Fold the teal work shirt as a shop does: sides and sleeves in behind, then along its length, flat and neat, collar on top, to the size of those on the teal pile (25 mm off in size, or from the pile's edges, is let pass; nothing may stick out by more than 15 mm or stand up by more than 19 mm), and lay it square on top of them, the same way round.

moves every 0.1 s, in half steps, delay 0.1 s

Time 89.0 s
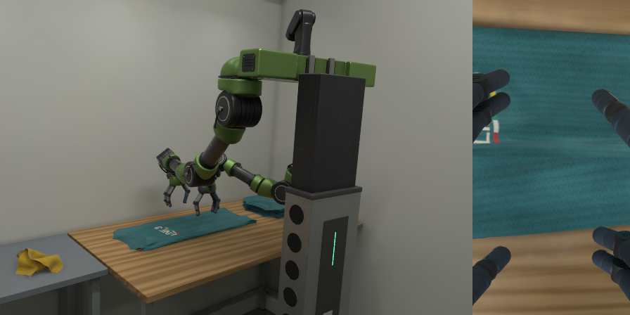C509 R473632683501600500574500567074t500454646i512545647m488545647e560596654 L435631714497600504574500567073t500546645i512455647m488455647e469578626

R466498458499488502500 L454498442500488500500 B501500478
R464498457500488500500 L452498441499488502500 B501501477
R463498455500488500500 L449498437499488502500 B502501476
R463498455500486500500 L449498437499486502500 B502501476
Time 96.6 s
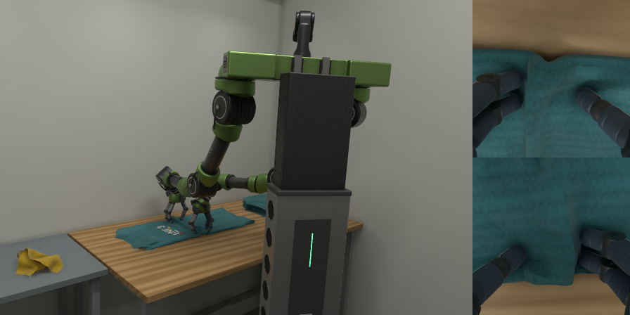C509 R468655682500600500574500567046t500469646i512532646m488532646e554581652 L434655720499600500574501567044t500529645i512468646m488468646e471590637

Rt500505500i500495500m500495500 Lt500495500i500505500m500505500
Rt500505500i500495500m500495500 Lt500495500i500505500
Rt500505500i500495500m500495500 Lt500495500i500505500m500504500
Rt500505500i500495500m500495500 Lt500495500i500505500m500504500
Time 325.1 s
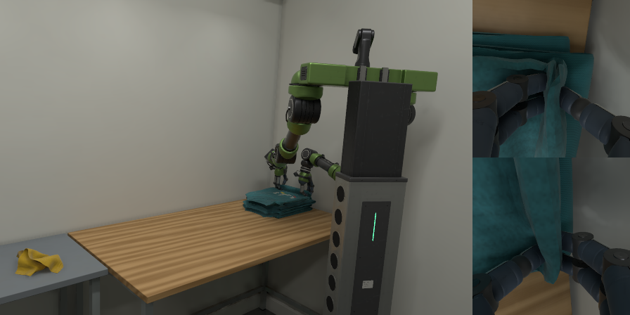C509 R612636808528591532569458560003t500488644i512508646m488508647e655590729 L577637845511597520573478565003t500511643i512490646m488490645e566568738

R504500500
hold
hold
hold
hold
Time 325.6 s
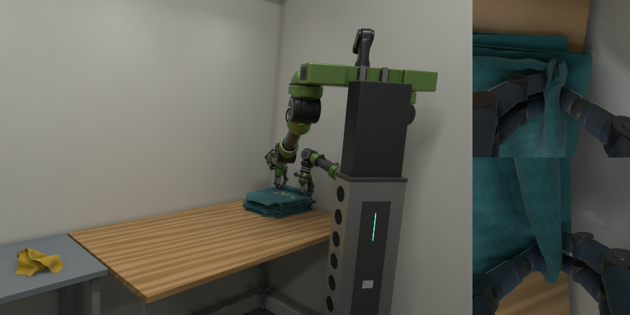C509 R612637809528591532568458560003t500488644i512508646m488508647e655590729 L577637845512597520573478565003t500511643i512490646m488490645e566567738

hold
hold
R499500497 L500498496
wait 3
Lt500491496
Lt500521502
hold
hold
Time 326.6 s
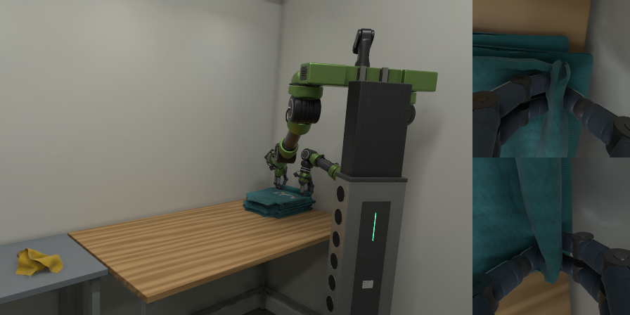C509 R612637809528591532568458560003t500488644i512508646m488508647e655590729 L577637845512597520573478565004t500524646i512502641m488501641e566568738

Li500507495
hold
hold
hold
hold
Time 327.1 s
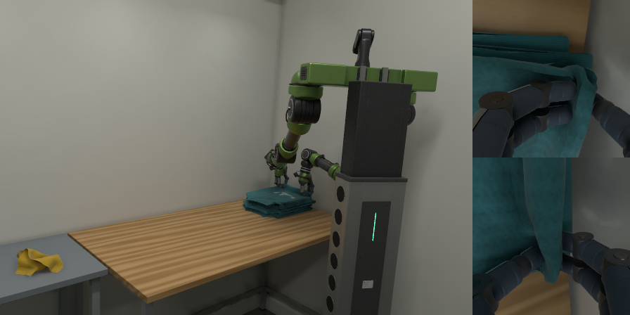C509 R612637809528591532568458560003t500488644i512508646m488508647e655590729 L577637845512597520573478565004t500533646i512512635m488512634e566568738

hold
Rt500527486i500511500m500510499
hold
Rt500526486i500512500m500511499
Ri500512499m500512499
Rm500508499
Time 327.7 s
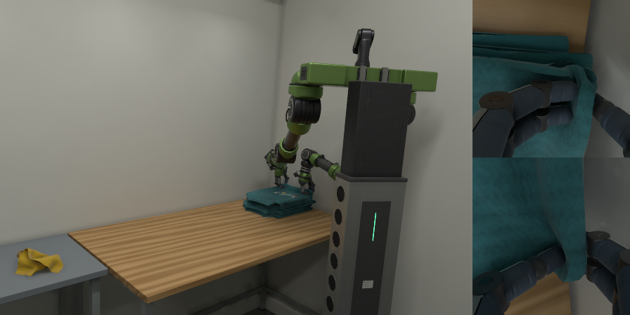C509 R612637809528591532568458560000t500508635i512525648m488524648e655590729 L577637845512597520573478565004t500533646i512512634m488512634e566568738

hold
hold
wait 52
Li500487508m500487508
Li500481510m500481510
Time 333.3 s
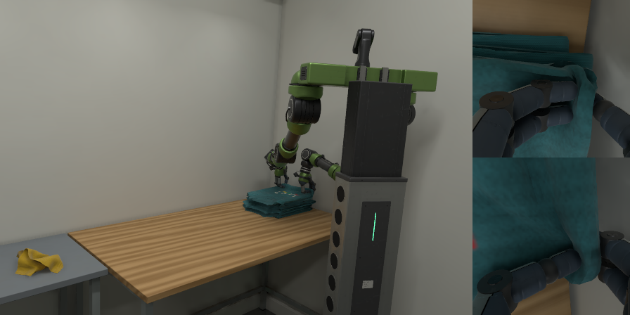C509 R612637809528591532568458560000t500515630i512532647m488532647e655590729 L577637845512597520573478565004t500533646i512512635m488512634e566568738

Li500482509m500482509
Li500483506m500483506
Li500485504m500485504
hold
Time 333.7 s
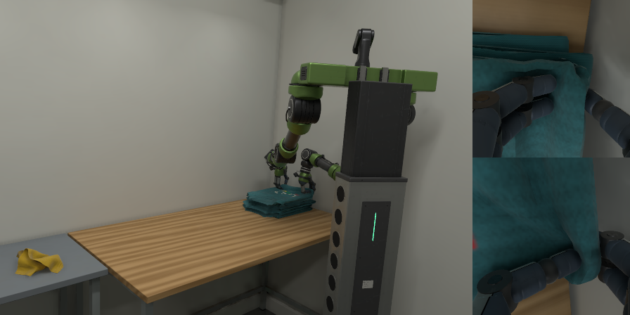C509 R612637809528591532568458560000t500515630i512532647m488532647e655590729 L577637845512597520573478565024t500533646i512492645m488492645e566568738

Li500493501
hold
hold
hold
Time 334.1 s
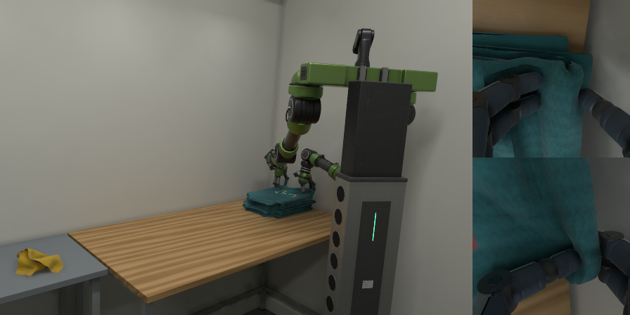C509 R612637809528591532568458560000t500515630i512532647m488532647e655590729 L577637845512597520573478565032t500532646i512483646m488484646e566568738

hold
Rt500482513
Rt500475514
Rt500476512
Rt500479506
hold
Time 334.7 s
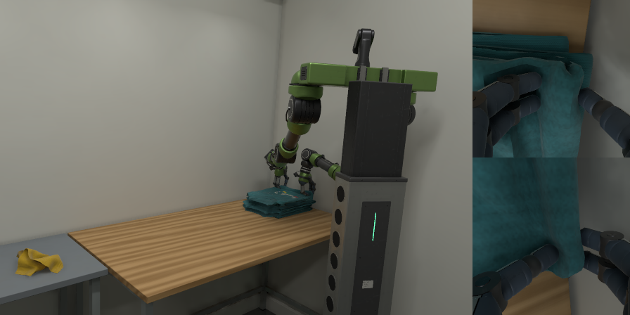C509 R612637809528591532568458560025t500490644i512531647m488531647e655590729 L577637845512597520573478565032t500532646i512483646m488483646e566568738

hold
Rt500496500
hold
hold
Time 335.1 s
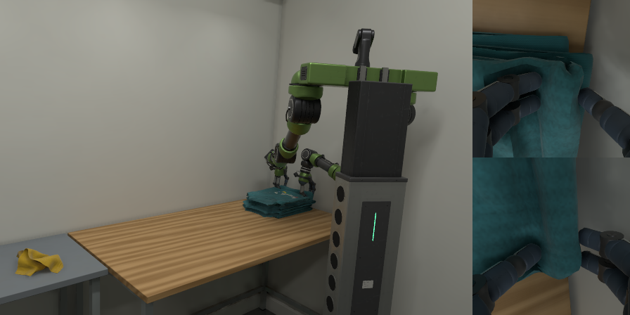C509 R612637809528591532568458560033t500482645i512531647m488531647e655590729 L577637845512597520573478565032t500532646i512483646m488483646e566568738

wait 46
R501494498 L502494496
R501490498 L502490496
R501482498 L502482496
R501476498 L502474496
R501468498 L500468496
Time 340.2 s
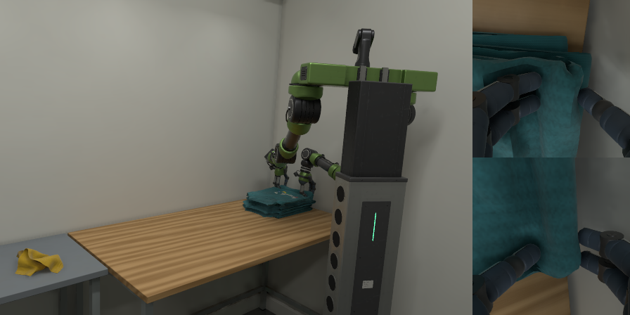C509 R612635809528591532568458560033t500481645i512531647m488531647e655590729 L577636845512597520573478565032t500532646i512483646m488483647e566568737

R501464498 L500464496
R502462496 L500464496
R500462496 L500462496
R498462495 L498460495
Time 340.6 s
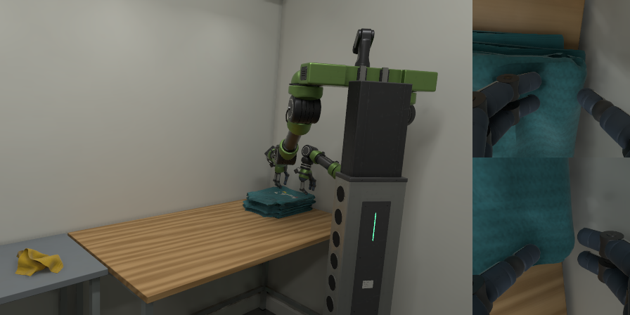C509 R612630809528591532568458560033t500481645i512531647m488531647e654590730 L577631845512597520573478565032t500532645i512483646m488483647e566570736

R496462494 L497460492
R494462493 L495462491
R493462490 L493464490
R492464490 L492466490
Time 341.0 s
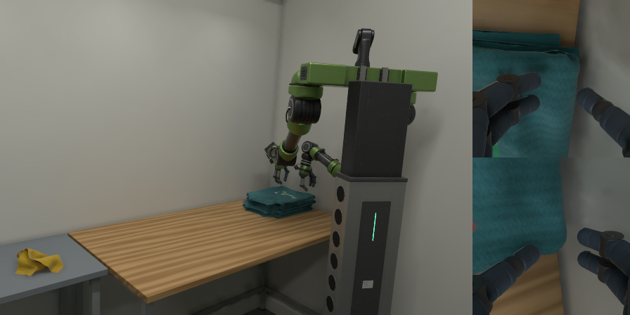C509 R612624808528591532568458560033t500481645i512531647m488531647e653589730 L577625844512597520573478565032t500532645i512483646m488483647e566571735

R490466489 L492466488
R487468485 L489466486
R486470483 L488468483
R484472482 L486470483
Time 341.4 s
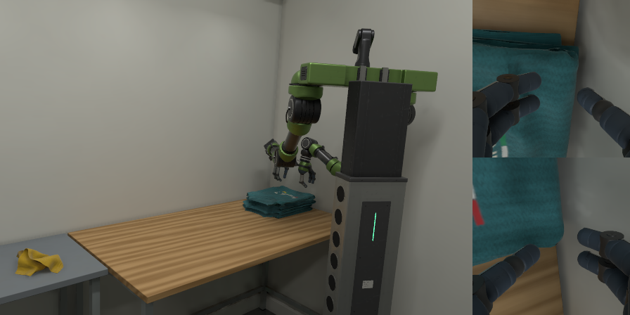C509 R610619806528591532568458560033t500481645i512531647m488531647e652589731 L575620843512597520573478565032t500532645i512483646m488483647e565573733

R484474482 L486474483
R485480484 L487478485
R491486487 L490484489
hold
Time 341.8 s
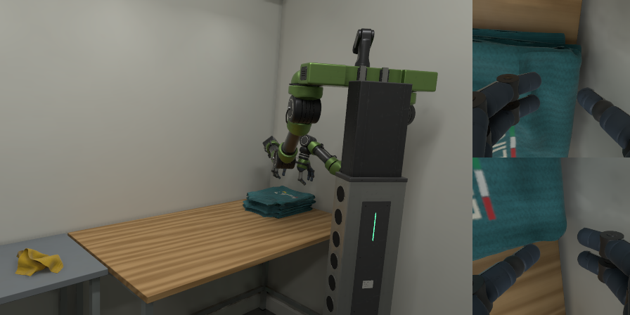C509 R607616804528591532568458560033t500481645i512531647m488531647e651588730 L573616841512597520573478565032t500532645i512483646m488483647e564574732

hold
R499496497
hold
hold
hold
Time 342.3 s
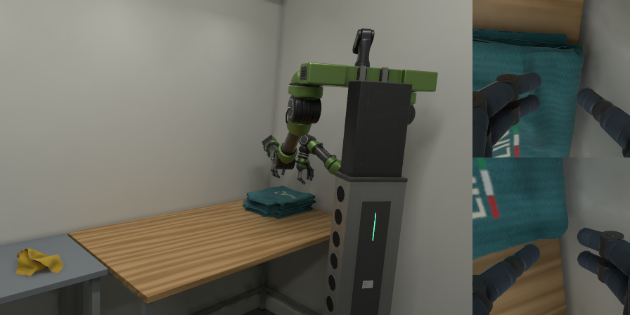C509 R607615803528591532568458560033t500481645i512531647m488531647e650588730 L572616840512597520573478565032t500532645i512483646m488483647e564574732

Li500509500m500509500
Li500520492m500521491
Li500520491
Li500514492
hold
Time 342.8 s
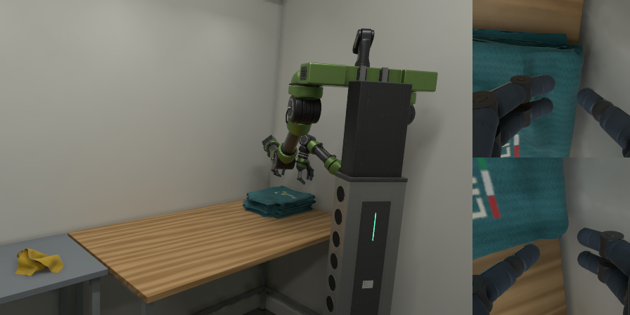C509 R607615803528591532568458560033t500481645i512531647m488531647e650588730 L572616840512597520573478565014t500532645i512500640m488501640e564574732

hold
hold
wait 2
Rt500519496
Rt500524492
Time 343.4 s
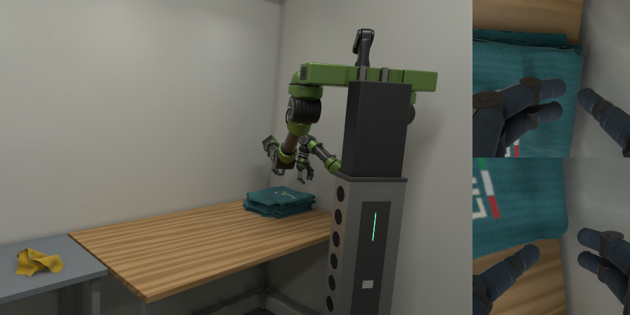C509 R607615803528591532568458560030t500484645i512531647m488531647e650588730 L572616840512597520573478565012t500532645i512503638m488503638e564574732

Rt500523491
hold
Rt500506497
hold
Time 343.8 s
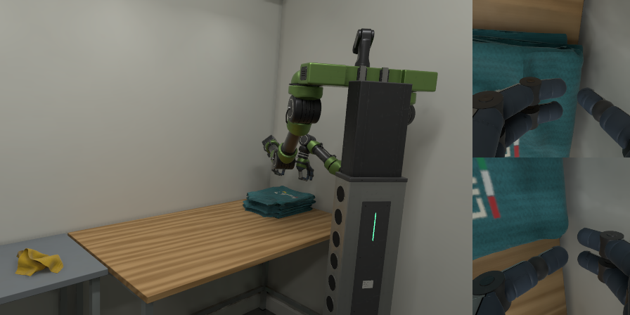C509 R607615803528591532568458560007t500507636i512531647m488531647e650588730 L572616840512597520573478565012t500532645i512503638m488503638e564574732

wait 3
R503502499
R504504500 L502502501
R506508501 L503506503502500501500
R508512501 L504510506
R509516504 L505512509503500503500
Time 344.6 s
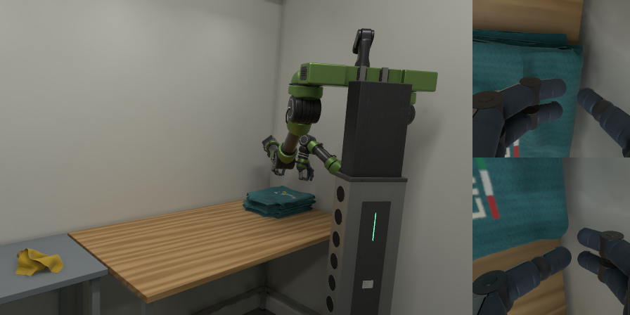C509 R607616804528591532568458560007t500508636i512531647m488531647e651588730 L572616841512597520573478565012t500532645i512503638m488503638e564574732

R511520505499500497500 L504516511
R513524506 L505522513503500503500
R513530506497500497500 L505526513505500504500
R512534508 L505530513505500504500
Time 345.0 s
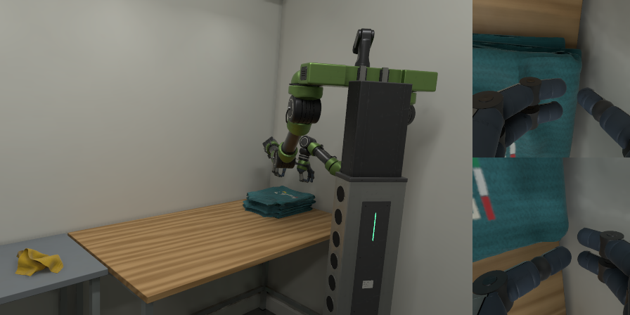C509 R609619805529591531568458560007t500508636i512531647m488531647e651589730 L573619843510597522573478565012t500532645i512503638m488503638e565573733

R510536507 L506532511505500504500
R510536507498500499500 L506532511505500504500
R509536504498500499500 L505534509505500504500
R507538503 L503534508
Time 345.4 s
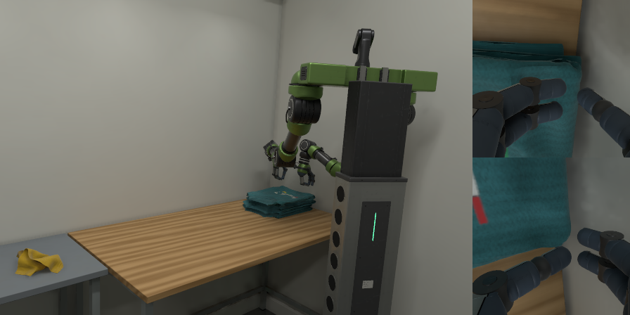C509 R610625806530591530568458560007t500508636i512531647m488531647e652589730 L573624845508597524574478564012t500532645i512503638m488503638e565572734

R505538502 L503534508
R505540502 L502536505
R504538502 L503536503
R504538500 L502536501
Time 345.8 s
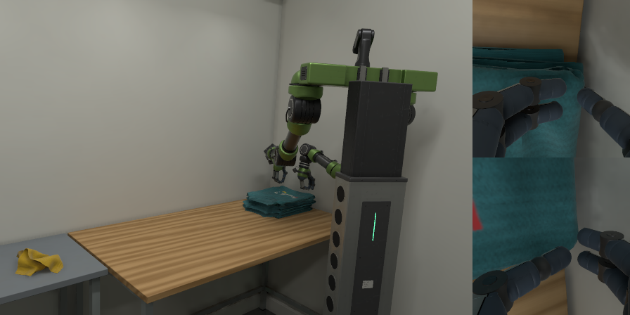C509 R611631807530591530567458561007t500508636i512531647m488531647e653589730 L574630847507597525574478564012t500532645i512503638m488503638e566570736

R503536499 L501534498
R501534498 L502530496
R501530498 L500528496
R501526498 L502524496
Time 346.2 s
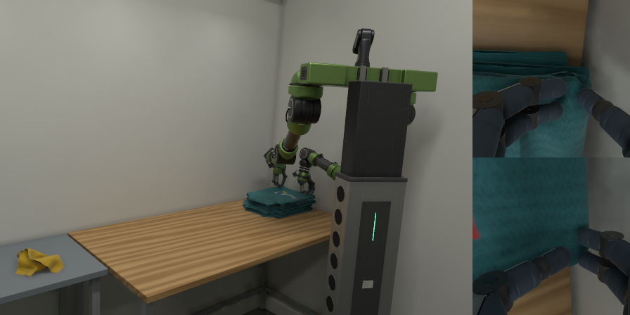C509 R611637807530591530568458561007t500508636i512531647m488531647e654590729 L574636847507597525574478564012t500532645i512503638m488503638e565568737

R501520498 L502518496
R501516498 L501514498
R501510498
L502504496
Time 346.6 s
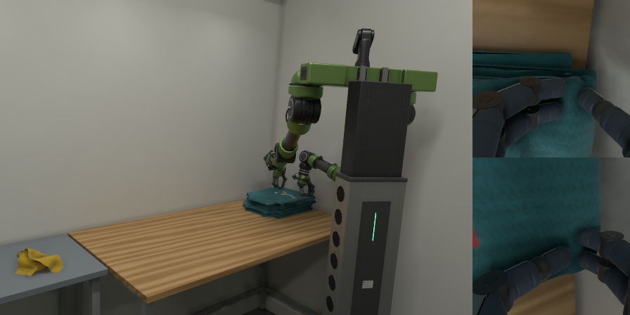C509 R611640807530591530567458561006t500508636i512531647m488531647e654590729 L574639847507597525574478564012t500532645i512504638m488504638e565567738

hold
hold
hold
hold
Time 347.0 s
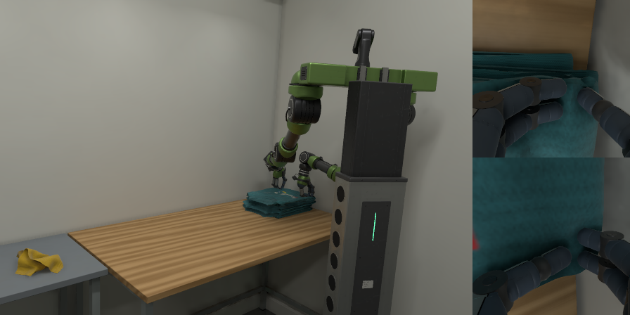C509 R611641807530591530567458561006t500508636i512531647m488531647e654590729 L574640847507597525574478564011t500532645i512504638m488504638e565567738

hold
R501500498
R501502498 L500500496
R501504498 L500502496
R501504498 L499504497
R501504498 L501504498
L502504496
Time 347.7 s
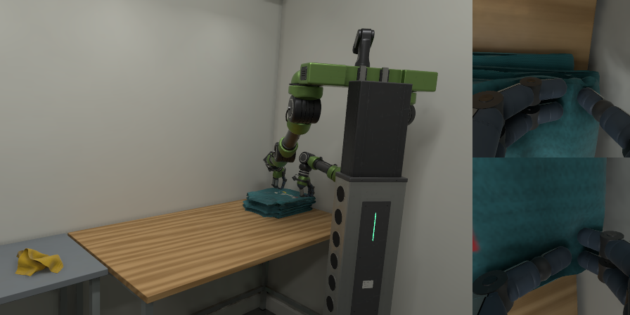C509 R611642807530591530567458561006t500508636i512532647m488531647e654590729 L574640847507597525574478564011t500532645i512504638m488504638e565566739

hold
hold
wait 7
R501494498 L500494496
R501488498 L500486496
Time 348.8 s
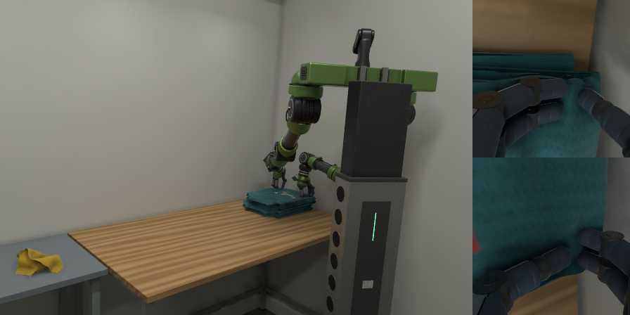C509 R611642807530591530567458561006t500508636i512532647m488531647e654590729 L574641847507597525574478564011t500532645i512504637m488504637e565566739

R501478498 L502476496
R501468498 L502468496
R501462498 L502462496
R501458498 L500458496
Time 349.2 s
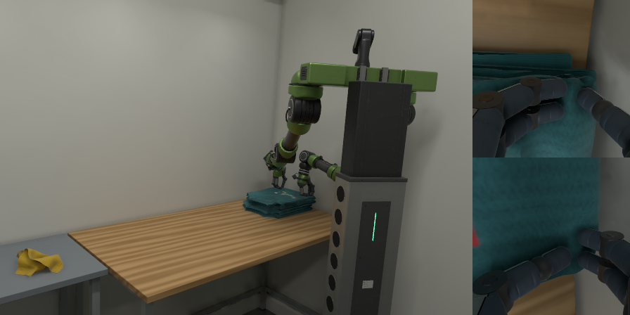C509 R611638807530591530568458561006t500508636i512532647m488531647e654590729 L574637847507597525574478564011t500532645i512504637m488504638e565568737

R500458496 L498456495
R496458494 L497458492
R493458490 L493458490
R490460489 L492460490
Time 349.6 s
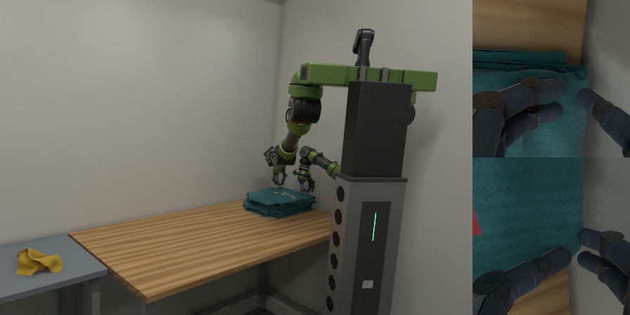C509 R611632806530591530568458561006t500508636i512532647m488531647e653590729 L573631846507597525574478564011t500532645i512504637m488504638e565570735

R489460486 L489462486
R485464484 L486468483
R487470485 L486472483
R489478486 L487478485
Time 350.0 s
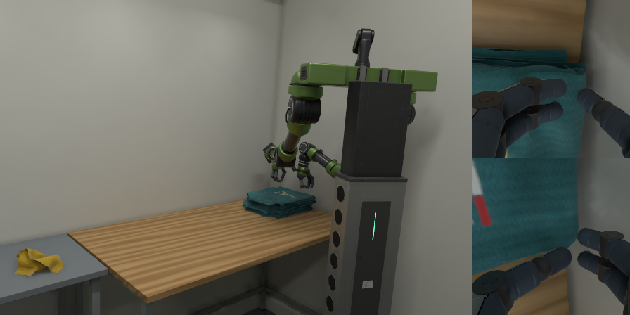C509 R608626804530591530567458561006t500508636i512532647m488531647e652589729 L571626845507597525574478564011t500532645i512504637m488504638e565573733

R493486490
hold
hold
hold
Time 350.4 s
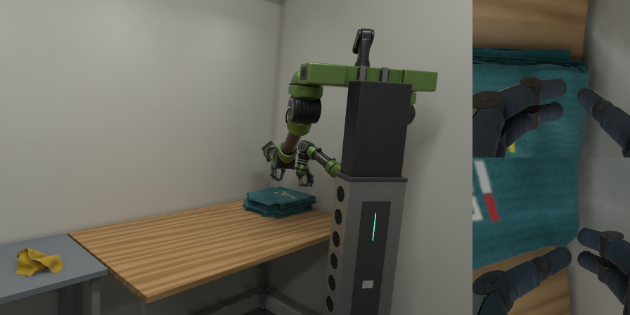C509 R607625804530591530567458561006t500508636i512532647m488531647e651589729 L570624844507597525574478564011t500532645i512504637m488504638e564574732

L499498493
L493500490
L488504483
L482506481
R501498498 L478512475
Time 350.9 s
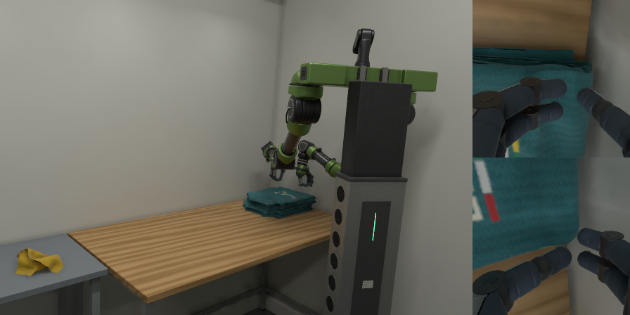C509 R607625804530591530567458561006t500508636i512532647m488531647e651589729 L568625842507597525574478564011t500532645i512504637m488504638e564575731

L477518472
L476522471
L477526474
L478534477
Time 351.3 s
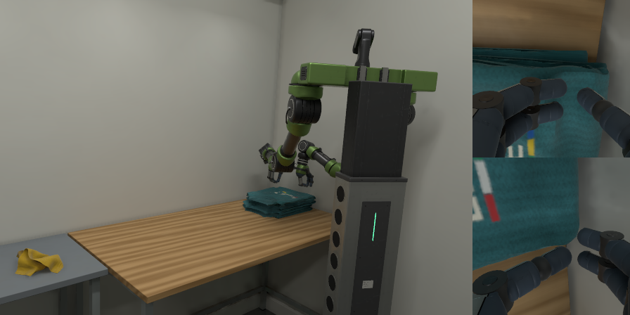C509 R607625804530591530567458561006t500508636i512532647m488531647e651589729 L565628838507597525574478564011t500532645i512504637m488504638e562578727

L482538481
L487542485
L492544488
L495540491
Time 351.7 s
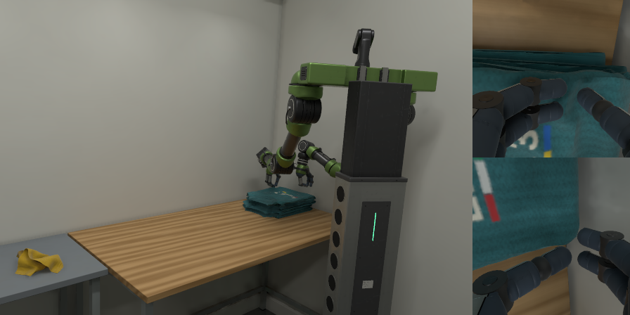C509 R607625804530591530567458561006t500508636i512532647m488531647e651589729 L562635836507597525574478564011t500532645i512504637m488504638e561580726

L498534495
L500526496
L501518498
hold
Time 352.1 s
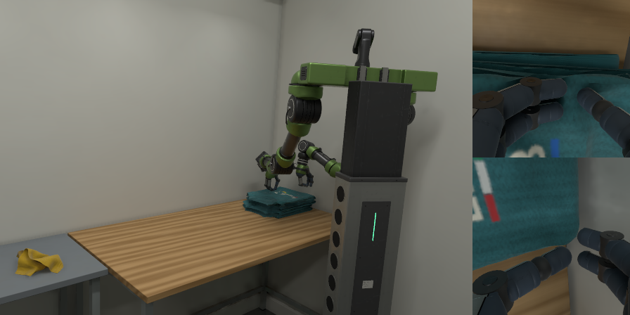C509 R607625804530591530567458561006t500508636i512532647m488531647e651589729 L562640835507597525574478564011t500532645i512504637m488504638e561580726

hold
hold
hold
L502494496
L502486496
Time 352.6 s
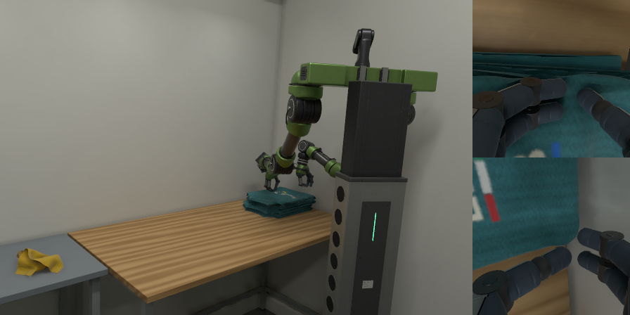C509 R607625804530591530567458561006t500508636i512532647m488531647e651589729 L562640836507597525574478564011t500532645i512504637m488504638e561579726

L502474496
L500464496
L493454490
L484448482
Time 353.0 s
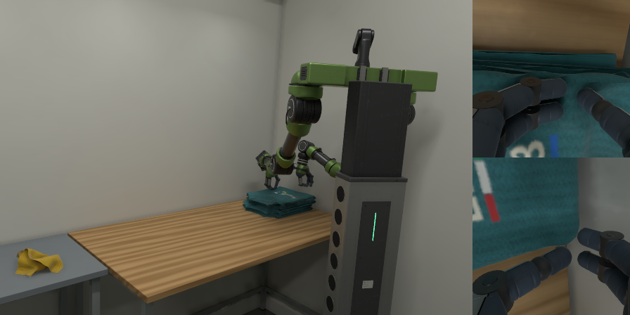C509 R607625804530591530567458561006t500508636i512532647m488531647e651589729 L561636835507597525574478564011t500532645i512504637m488504638e561580725

L472448470
L464454459
L456466451
L451474449
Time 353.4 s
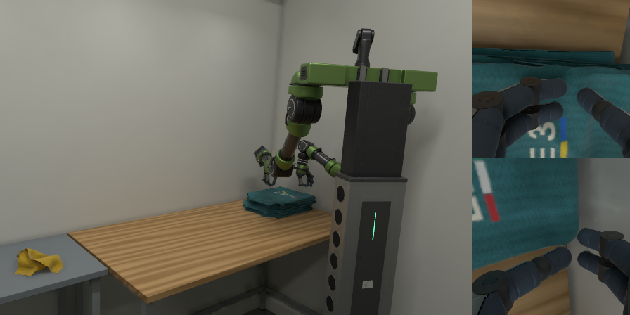C509 R607625804530591530567458561006t500508636i512532647m488531647e651589729 L556629830507597525574478564011t500532645i512504637m488504638e559583720

L450482446
L446486445
L447490443
L444492444
